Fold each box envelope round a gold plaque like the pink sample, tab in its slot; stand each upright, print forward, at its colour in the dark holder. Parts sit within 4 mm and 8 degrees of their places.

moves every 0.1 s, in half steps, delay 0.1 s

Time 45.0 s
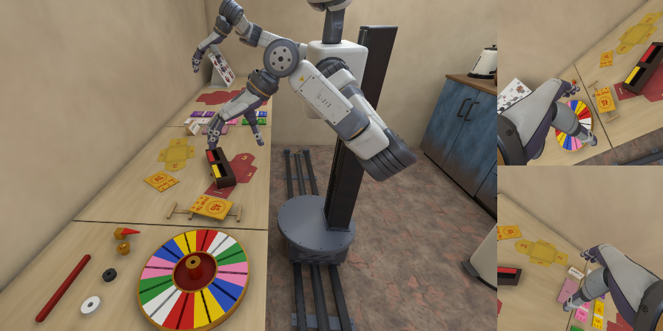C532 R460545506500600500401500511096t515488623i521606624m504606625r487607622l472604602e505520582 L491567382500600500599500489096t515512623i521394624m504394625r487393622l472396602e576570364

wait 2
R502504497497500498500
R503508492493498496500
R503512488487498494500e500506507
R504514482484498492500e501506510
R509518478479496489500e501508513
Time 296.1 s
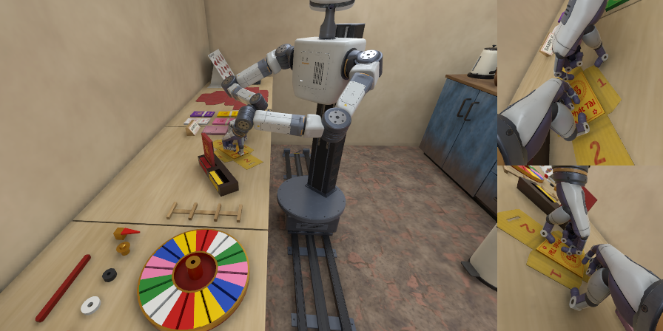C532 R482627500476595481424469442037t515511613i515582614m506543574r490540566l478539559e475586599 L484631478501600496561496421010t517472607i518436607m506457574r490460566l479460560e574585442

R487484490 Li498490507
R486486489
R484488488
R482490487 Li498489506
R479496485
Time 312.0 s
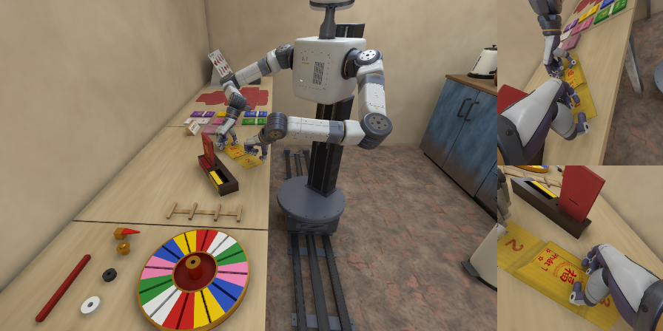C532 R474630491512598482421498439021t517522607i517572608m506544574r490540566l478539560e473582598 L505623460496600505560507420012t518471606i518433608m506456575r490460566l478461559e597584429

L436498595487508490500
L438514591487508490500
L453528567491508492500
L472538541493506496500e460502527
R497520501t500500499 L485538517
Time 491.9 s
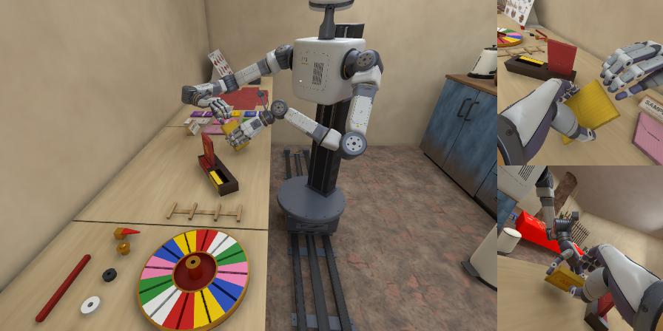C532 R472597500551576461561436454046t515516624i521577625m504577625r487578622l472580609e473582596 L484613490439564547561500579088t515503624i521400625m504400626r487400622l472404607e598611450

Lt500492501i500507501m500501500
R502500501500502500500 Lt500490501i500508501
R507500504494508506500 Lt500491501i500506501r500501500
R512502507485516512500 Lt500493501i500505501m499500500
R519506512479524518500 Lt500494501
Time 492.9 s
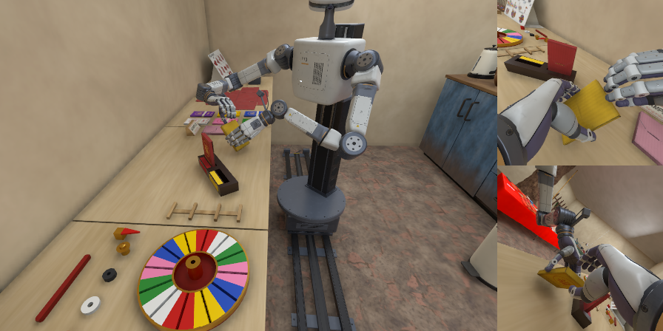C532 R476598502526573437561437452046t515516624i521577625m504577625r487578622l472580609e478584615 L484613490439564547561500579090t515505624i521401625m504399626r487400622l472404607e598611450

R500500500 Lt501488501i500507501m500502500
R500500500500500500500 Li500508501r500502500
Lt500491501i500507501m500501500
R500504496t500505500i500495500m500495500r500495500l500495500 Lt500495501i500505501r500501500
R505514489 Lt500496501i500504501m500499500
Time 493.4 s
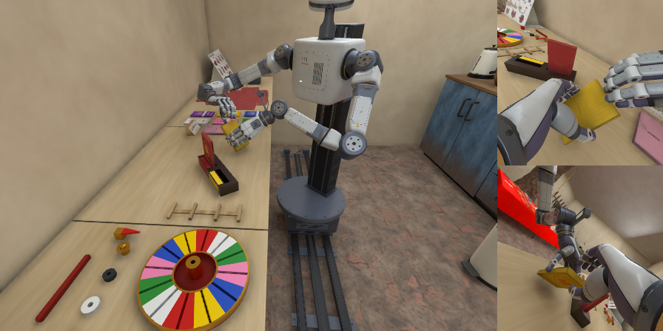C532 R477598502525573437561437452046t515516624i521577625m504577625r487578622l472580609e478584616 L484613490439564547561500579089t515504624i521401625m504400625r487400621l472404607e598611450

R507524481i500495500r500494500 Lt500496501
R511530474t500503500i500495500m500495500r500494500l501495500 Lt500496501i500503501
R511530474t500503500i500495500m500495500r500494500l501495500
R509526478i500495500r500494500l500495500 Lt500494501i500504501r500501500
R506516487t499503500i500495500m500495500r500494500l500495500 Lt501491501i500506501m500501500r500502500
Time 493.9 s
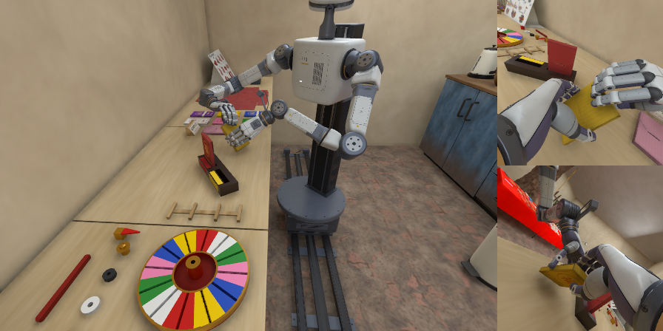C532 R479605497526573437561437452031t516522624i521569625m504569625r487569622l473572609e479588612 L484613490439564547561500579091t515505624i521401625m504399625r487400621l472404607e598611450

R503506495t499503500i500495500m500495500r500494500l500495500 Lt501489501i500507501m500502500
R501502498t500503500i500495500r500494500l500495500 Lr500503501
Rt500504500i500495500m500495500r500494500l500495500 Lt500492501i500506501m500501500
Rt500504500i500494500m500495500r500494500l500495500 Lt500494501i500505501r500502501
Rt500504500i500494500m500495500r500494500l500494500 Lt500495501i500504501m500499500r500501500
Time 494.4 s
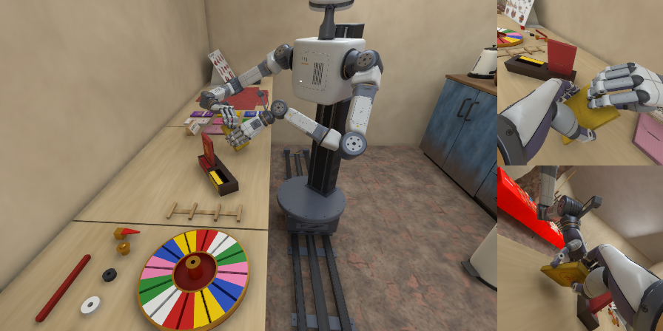C532 R479606496526573437561437452019t515527624i521561626m504561625r487559622l472563609e479589611 L484613490439564547561500579089t515504624i521401625m504400625r487401622l472404607e598611450

Rt500504500i500494500m500495500r500499499l500494500 Lt500496501
Rt500504500i500494499m500495500l500494500 Lt500496501i500503501r501500500
Rt500499500i500499499m500495500l500494500
Rt500503500i500496499m500500499l500495500 Lt500495501i500504501r500501500
Rt501511497i500494498m500499499 Lt500492501i500506501m500501500
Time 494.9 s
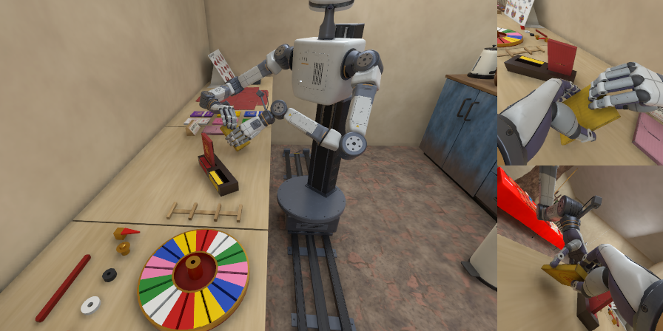C532 R479606496526573437561437452014t515528625i521557626m504556626r487558621l472555610e479589611 L484613490439564547561500579090t515505624i521400625m504399625r488400622l472404607e598611450

Rt501518495i499491497m500498498r500499500 Lt500490501i500507501
Rt502519494i499490496m500496498 Lr500502500
Ri499488496m500495498l501498499 Li500506501
Rr500499500 Lt500494501i500505501
Rt501517495r500499500 Lt500495501i500504501
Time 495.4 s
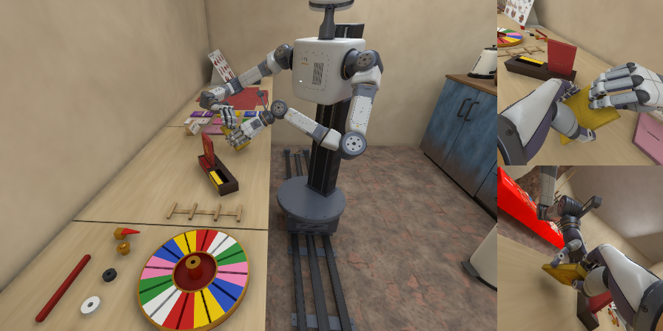C532 R479606496526573437561437452011t515531624i521556626m504556625r487557621l472553609e479589611 L484613490439564547561500579089t515504624i521401625m504399625r487400621l472404607e598611450

Lt501496501m500499500
Lt500498500i500502500r500501500
Ri499489496r500499500l500499500 Lt500499500i500501500m500501500r500499500
Lt500501500i500498500m500498500r500497500l500498499
Lt500503500i500496500m500496500r500496500l500496498
Lt500508499m500495500r500494500l500492496
Rr500498500 Lt500507499i500495499m500496500r500495500
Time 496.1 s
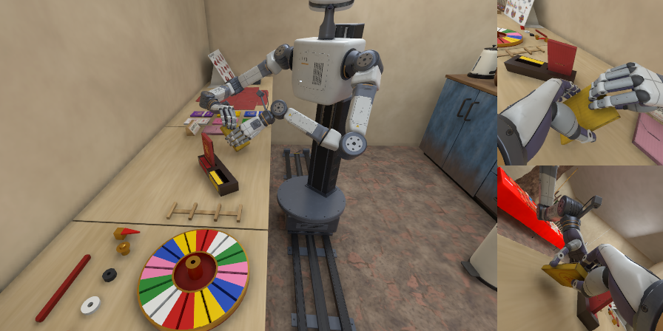C532 R479606496526573437561437452011t515530624i521556626m504556625r487556621l472553609e479589611 L484613490439564547561500579096t515508624i521397625m504396625r487397621l472402605e598611450

Lt500504499i500497499
Ll500498499
hold
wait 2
Rm500497499r501498499
hold
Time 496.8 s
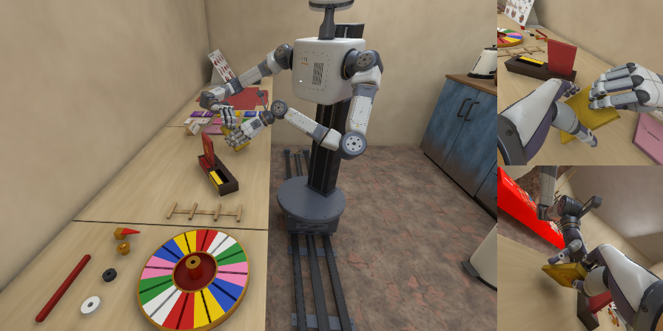C532 R479606496526573437561437452011t515530624i521556626m504556625r487555622l472552609e479589611 L484613490439564547561500579096t515513623i521394624m504394626r487393621l472396602e598611450

hold
L503498499
L508492495
L515484488
L523474482
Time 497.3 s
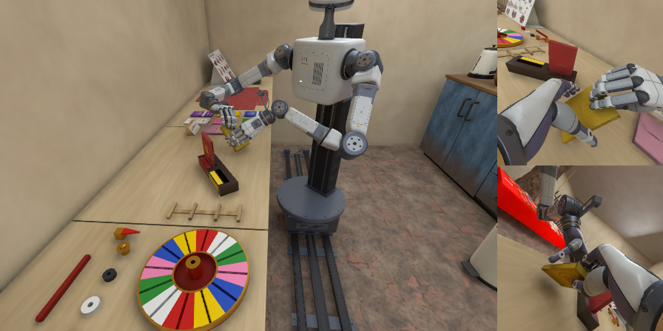C532 R479606496526573437561437452011t516530624i521556626m504556625r488554621l472552609e479589611 L486611489439564547561500579096t515513623i521394624m504394626r487393621l472396602e599611449

L533466473
L541458469
L541458469
L536462473e526476469
L526474481
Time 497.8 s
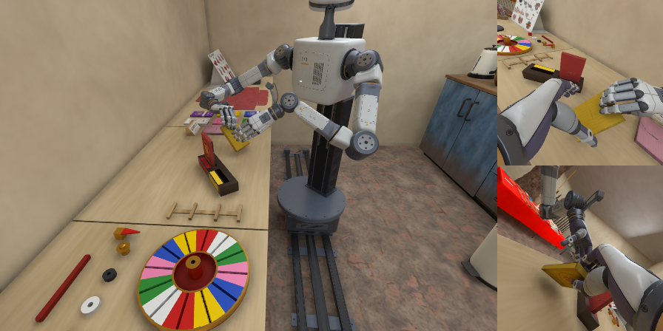C532 R479606496526573437561437452011t516530624i521556626m504556625r488554621l472552609e479589611 L495602482439564547561500579096t515513623i521394624m504394626r487393621l472396602e605606442

L513486491
hold
Rt500518494r500499500l501499500
hold
R500496500502498501500 L505498496498500499500
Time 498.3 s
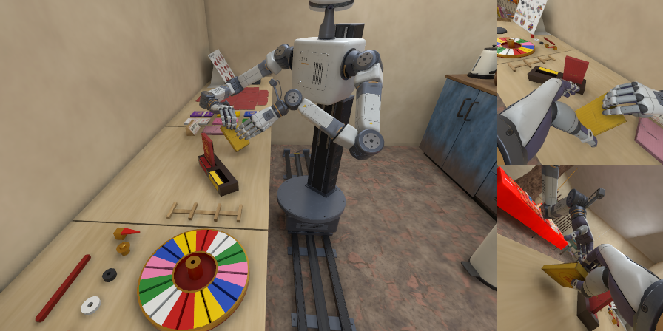C532 R479606496526573437561437452010t515531624i521556626m504556625r488555622l472552610e479589611 L496600481439564547561500579096t515513623i521394624m504394626r487393621l472396602e607605440

R499480497506488506500 L522490476494502491500
R499462497510478514500 L545478450486506484500
R500444496515468521500 L567468424482508477500e547426435
R500432496518460528500 L582462410476510471500
R500426496518456532500e462434425 L588460404474510470500
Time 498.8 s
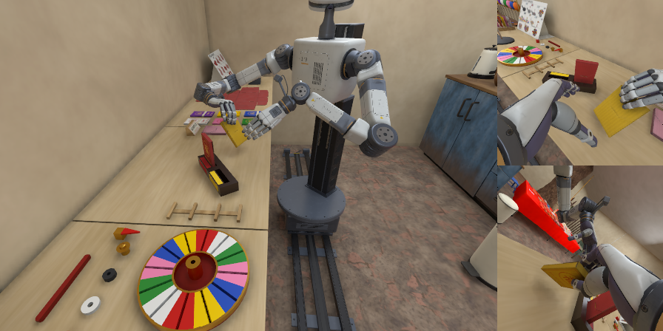C532 R479598496527581447575448459010t516531624i521557626m504556625r488555622l472552610e475584604 L507596470449575542564500577096t515513623i521394624m504394625r487393621l472396602e612597433

R502426497515456533500e468432423 L587460406472512469500
R502428497510456532500e476434426 L587460406471512470500
R502428497508456533500 L587460406471510470500
R504428498507456535500t499517495i499488495m501496498r500498499 L587462406471510470500
R504428498503456537500 L585460405471510470500
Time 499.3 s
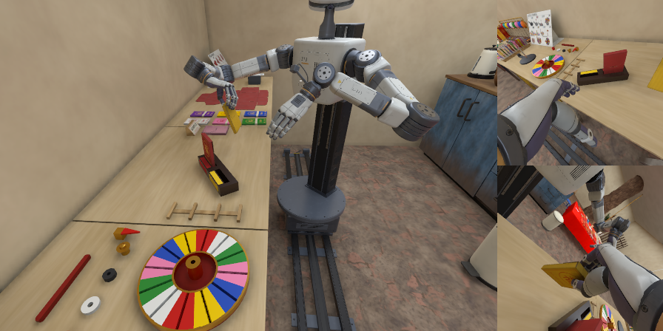C532 R479578496517593466598480493010t516531624i521557626m504556625r488555622l472552610e467565582 L532586442477595522572501570096t515513623i521394624m504394625r487393621l472396602e633572421

R503428499499456535500 L586462408470510472500
R503432499496458533500e498428458 L584464411471510475500
R503444499495466527500e498426477 L570470426476508478500
R502460501495474520500e499440490 L550478446482506484500
R499478502498486511500e500466496 L525488471489504491500e517480503
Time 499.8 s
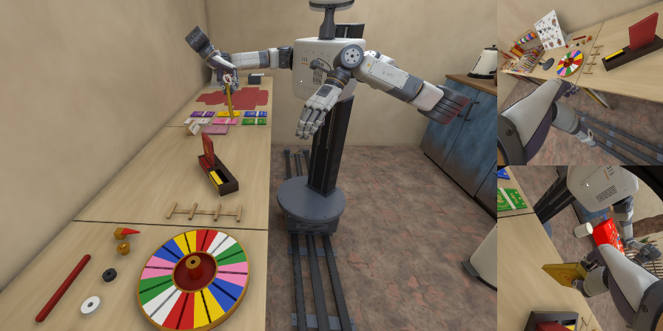C532 R480564495503594467597505523010t515530624i520556626m505556625r488554621l472552610e466551574 L551578423497600503577500564096t515513623i521394624m504394625r487393621l472396602e646562421

Le509494501
hold
hold
L500500500
hold
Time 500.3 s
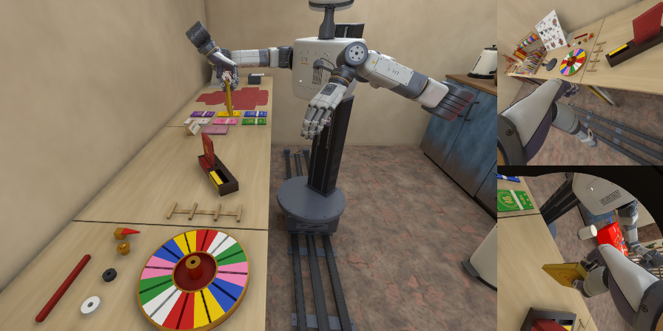C532 R479562495502594467596508527010t515530624i520556626m505556625r488554621l472552610e467546573 L553577420500600500577500563096t515513623i521394624m504394625r487393621l472396602e648559422

hold
R502498501 L500500500
hold
hold
Rt499518494i500489496m500497499l499499500
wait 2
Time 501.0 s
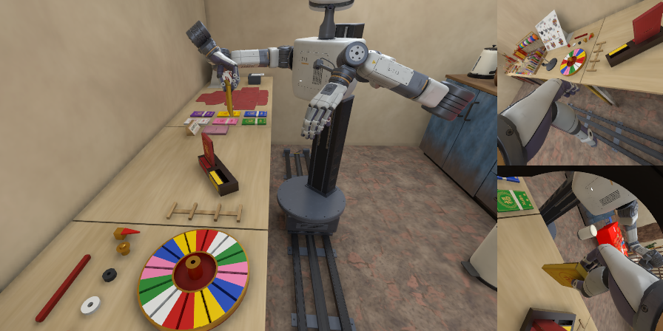C532 R480562496502594467596508527011t515531624i521556626m504556625r488554621l471552610e466546573 L553577420500600500577500563096t515513623i521394624m504394625r487393621l472396602e648559422

B503502502
B510509510
Rl501500499 B519520520
R502502489 B529529529
B538534536
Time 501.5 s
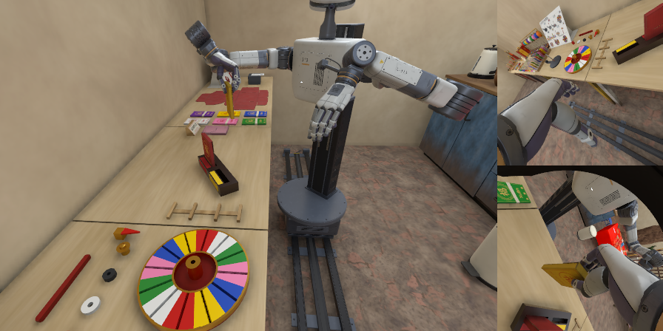C532 R481562484503594467595508531010t515531624i521556626m504556625r488554621l472552609e466546564 L558576411500600499575501566096t515513623i521394624m504394625r487393621l472396602e652559417

B544537541
B546538542
B545535541
B542530538
B535524531
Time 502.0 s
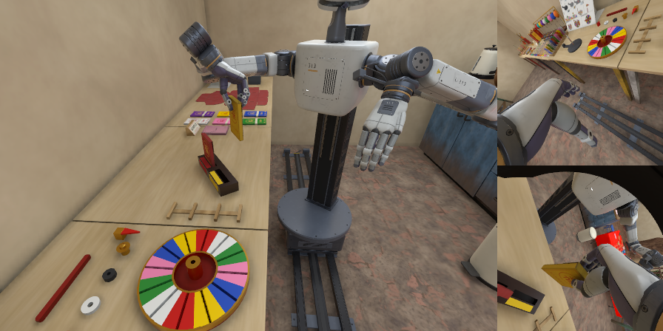C532 R489562434508594468589508545010t515531624i521556626m504556625r488555621l472553609e462546513 L576577374500600500564500577096t515513623i521394624m504394625r487393621l472396602e668559396

B525516521
B514508512
hold
hold
hold
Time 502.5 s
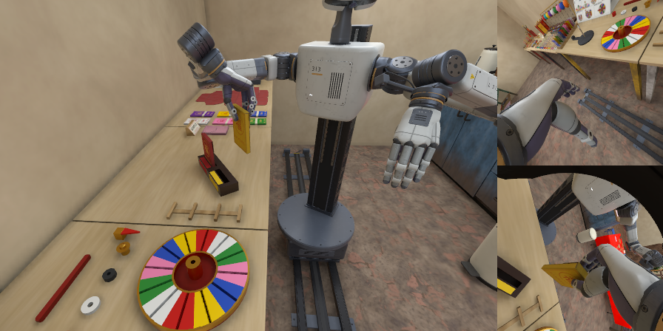C532 R493562417510595469586508550010t515531624i521556626m504556625r488555621l472553609e461546489 L583577362500600500559500581096t515513623i521394624m504394625r487393621l472396602e675559388

hold
hold
hold
hold
hold
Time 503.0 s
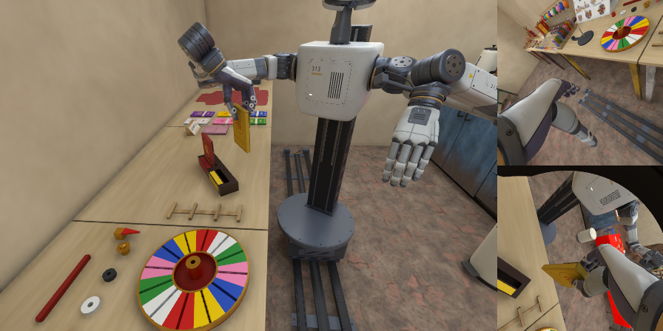C532 R493562417510594469586508550010t515531624i521556626m504556625r488555621l472553609e461546489 L583577363500600500559500581096t515513623i521394624m504394625r487393621l472396602e675559388

R484522507
R467548512
R450572520
R440580524
R437588525e487534544
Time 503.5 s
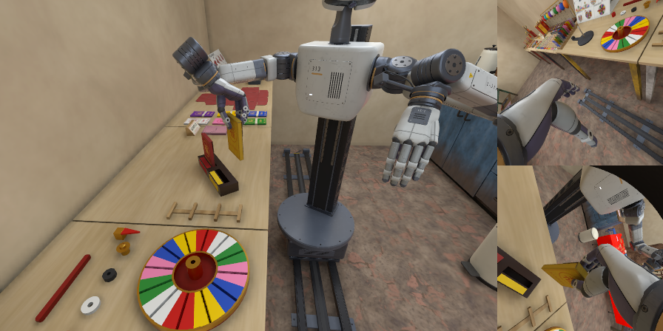C532 R486572420510594468586508550010t515531624i521556626m504556625r488555621l472553609e459551493 L583577363500600500559500581096t515513623i521394624m504394625r487393621l472396602e675559388

R440586524
R452570520497500501500
R464552515
R480526509
hold
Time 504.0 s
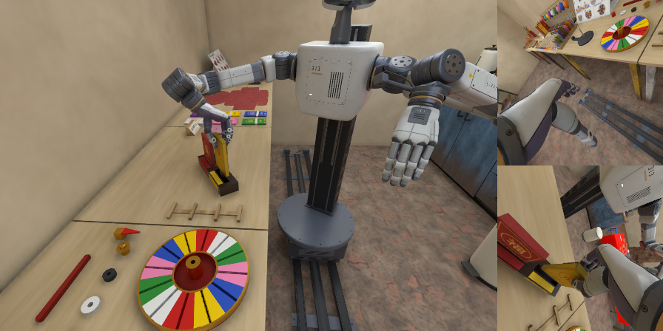C532 R473591425510594467586508550010t515531624i521556626m504556625r488555621l472553609e457559503 L583577363500600500559500581096t515513623i521394624m504394625r487393621l472396602e675559388

R500500500
hold
hold
R498510503495502497500
R495518504492502495500m500496498l502499500
R494522506492500495500
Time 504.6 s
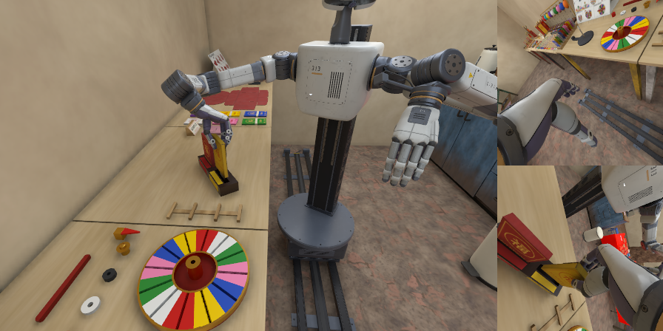C532 R473592426511593465587508549010t515531624i521556626m504556625r488555621l472553609e457561505 L583577363500600500559500581096t515513623i521394624m504394625r487393621l472396602e675559388

R497516505493500496500
R499514502
R499512502r500497499l499500500
R498510503
R499508506
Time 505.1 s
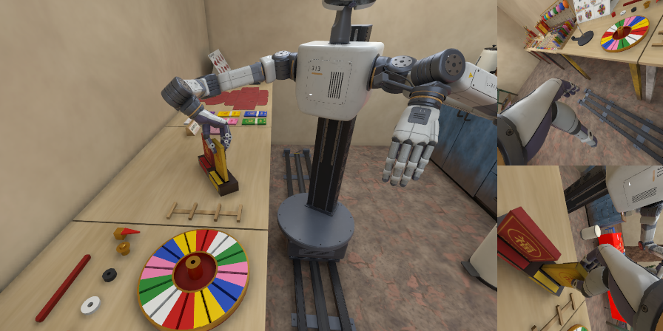C532 R472595426513592462587508549010t515531624i521556626m504556625r487554621l473552609e457563507 L583577363500600500559500581096t515513623i521394624m504394625r487393621l472396602e675559388

R500508500503500502500
R504512493508500505500
R506516490508500505500
R505518492507500504500
R501514494505504503500
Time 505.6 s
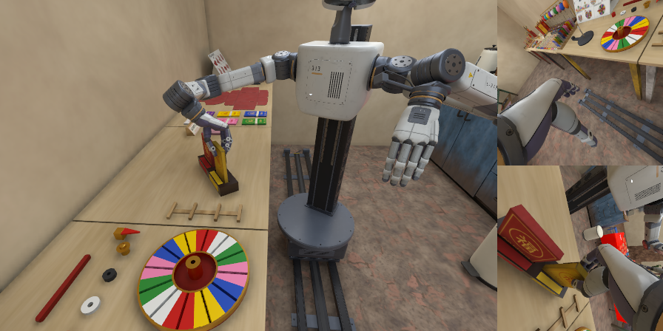C532 R473599426510593466587508549010t515531624i521556626m504556625r487554622l472553609e457564504 L583577363500600500559500581096t515513623i521394624m504394625r487393621l472396602e675559388

R501510498503510499500
R500508500501512498500
R500506500501512498500
R500502500500510500500
R500502500
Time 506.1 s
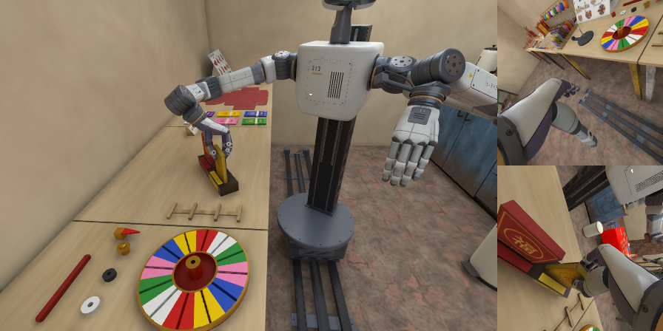C532 R473601425508594467590507542010t515530624i521556626m504556625r487555622l472553610e457565506 L583577363500600500559500581096t515513623i521394624m504394625r487393621l472396602e675559388

R500502500500504500500
R500504500
hold
hold
hold
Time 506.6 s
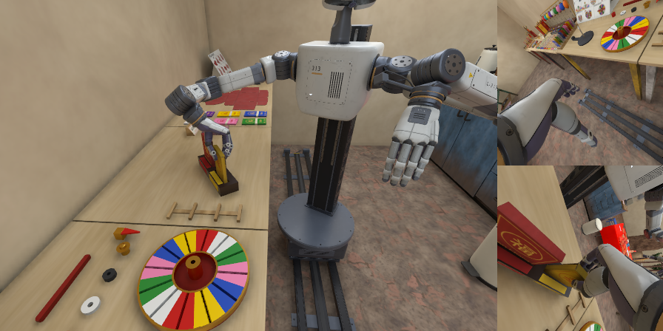C532 R473602425507594467591507540010t514530624i521556626m504556625r487555622l472553610e457565506 L583577363500600500559500581096t515513623i521394624m504394625r487393621l472396602e675559388

Rt500509497i500495498m500498499r500498499
Rt500499500i500499500m500499500r500499500l500500501
Rt500498500i500502500m500502500r500502500l500502500
Rt500497500i500505500m500505500r500505500l501503500
Rt500492500i500515500m500510500r500512500l500516499
Rt500486499i500520499m500518500r501516500l499519500
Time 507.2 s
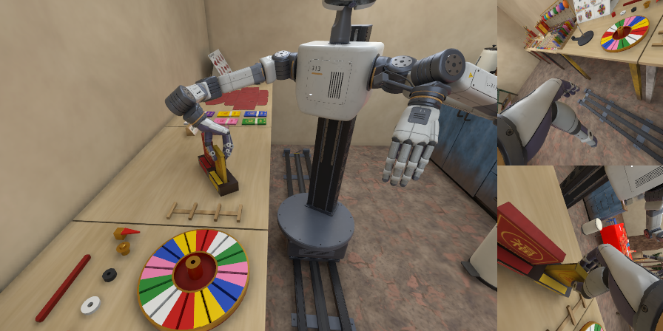C532 R473602425507594467591507540017t514527624i521559626m504559625r487558622l473555610e457565506 L583577363500600500559500581096t515513623i521394624m504394625r487393621l472396602e675559388

Rt500492500i500515499l500515500
Rr500511500l501510500
Rt501501500i500501500l501506499
hold
R500498500t500501500r500501500
